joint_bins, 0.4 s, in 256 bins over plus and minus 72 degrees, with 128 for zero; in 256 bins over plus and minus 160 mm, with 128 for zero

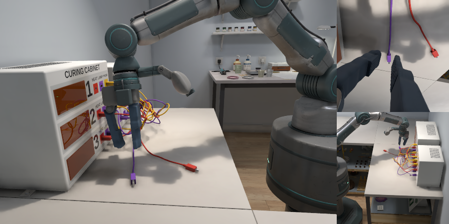R joints -45 46 68 15 68 -74, 471 517 83, -18 16 -97, -91 -40 10, 27. Torso joints 38. Base. Camera 164 904 314, 45 -84 -30, -88 -47 -3

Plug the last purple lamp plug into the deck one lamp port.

123 135 123 122 130 112 76 128 128 128 128
